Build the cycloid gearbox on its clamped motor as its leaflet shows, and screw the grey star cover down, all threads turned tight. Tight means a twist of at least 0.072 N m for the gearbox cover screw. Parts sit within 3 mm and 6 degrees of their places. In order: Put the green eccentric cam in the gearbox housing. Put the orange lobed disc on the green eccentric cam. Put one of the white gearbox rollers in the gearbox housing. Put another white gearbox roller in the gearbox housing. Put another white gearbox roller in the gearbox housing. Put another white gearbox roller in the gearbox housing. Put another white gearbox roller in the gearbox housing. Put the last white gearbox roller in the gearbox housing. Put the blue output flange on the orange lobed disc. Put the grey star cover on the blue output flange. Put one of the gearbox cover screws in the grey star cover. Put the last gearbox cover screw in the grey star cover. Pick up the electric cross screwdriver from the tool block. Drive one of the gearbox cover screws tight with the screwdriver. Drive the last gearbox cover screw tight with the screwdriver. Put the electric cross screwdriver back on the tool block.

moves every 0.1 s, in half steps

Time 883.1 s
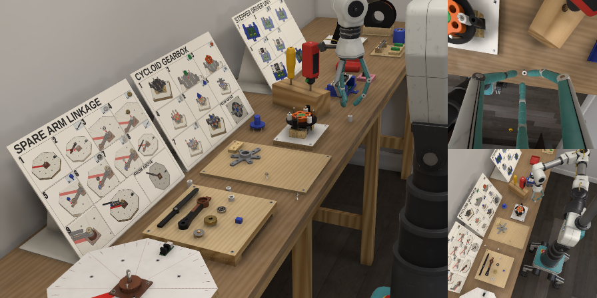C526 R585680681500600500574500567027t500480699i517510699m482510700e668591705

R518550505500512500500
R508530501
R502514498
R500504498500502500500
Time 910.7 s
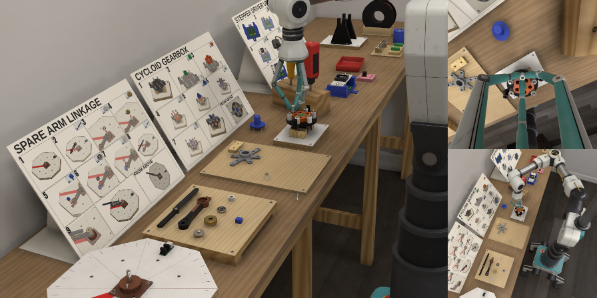C526 R542673665500600500600500506009t500489699i510506699m491505700e617596711

R500510498
hold
hold
hold
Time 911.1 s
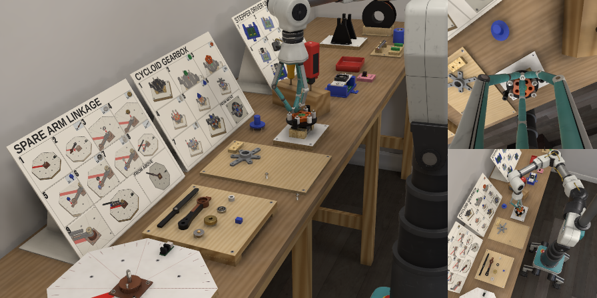C526 R542675665500600500600500506010t500489699i510506699m491505700e617597711

hold
Rt500503499i495496498m505497498
Rt500499500i500500501m500500501
Ri501500500m499501500
Rt500499500i501501500m499501500
Rt500498500i502501499m498501499
Rt500497500i502501500m498501500
Rt500493500i506503500m492505500
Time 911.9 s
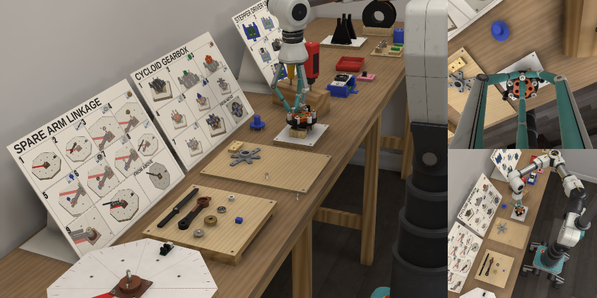C526 R541675665500600500600500506015t500486699i512508699m488506700e617597711

Rm494504500
Rm494504500
hold
Rm500501500
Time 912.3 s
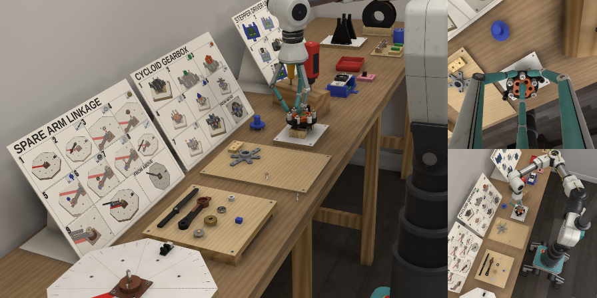C526 R542675665500600500600500506028t500480699i517510700m482511700e617597711

hold
Rm501500500
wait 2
R496474500t500496500i504502500m497502500
R486456505
R452454522
R419472540e452488492
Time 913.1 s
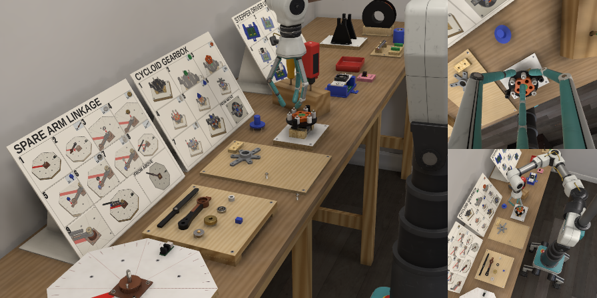C526 R539670667500600500600500506035t500476699i521512700m480512700e616595711

R391496553e433496487
R383516559
R398534550
R421546538
